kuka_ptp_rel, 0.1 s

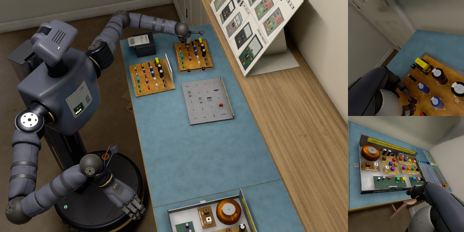R joints 69 57 -47 113 -119 92 -136, 544 -277 224, 0 0 -100, 100 0 0, 96, tips 15 -12 123, 21 106 124, 4 106 125, -13 107 122, -28 104 102. L joints 110 114 -116 94 44 -87 98, 223 748 48, 0 0 -100, 38 -93 0, 9, tips 15 -30 125, 15 -64 126, 7 -43 72, -10 -41 65, -22 -40 58. Torso joints 634. Base. Camera 1069 -729 1486, -35 53 -77, 87 50 -6

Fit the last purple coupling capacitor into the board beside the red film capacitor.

L: PTP_REL {A1 -0.06, A2 0.06, A3 0.41, A4 0.08, A5 0.04, A6 -0.25, A7 -0.23}
L: GRIP(9.0)
L: SET_ring({ring_x 0.0, ring_y 1.1, ring_z 0.8})
